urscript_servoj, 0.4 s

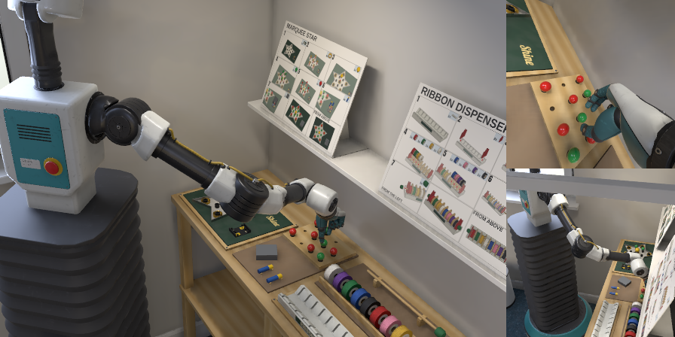R joints -10 59 68 73 -33 -14, 349 -654 67, 0 0 -100, 98 -19 0, 33, tips 15 23 124, 24 70 125, 7 71 125, -10 41 66, -21 39 59. Torso joints 447. Base. Camera -1188 -743 1160, 85 18 -49, 21 -98 1
servoj([-0.1668, 1.0383, 1.1932, 1.2781, -0.5834, -0.2499])
rq_move(168)
set_thumb([0.015, 0.023, 0.124])
set_index([0.024, 0.070, 0.125])
set_middle([0.007, 0.071, 0.125])
set_ring([-0.010, 0.041, 0.066])
set_little([-0.021, 0.039, 0.059])
set_torso([0.447])
set_base([0.000, 0.000, 0.0000])

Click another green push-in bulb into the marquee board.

servoj([-0.1462, 1.0191, 1.1773, 1.2566, -0.5916, -0.2544])
set_little([-0.021, 0.039, 0.060])
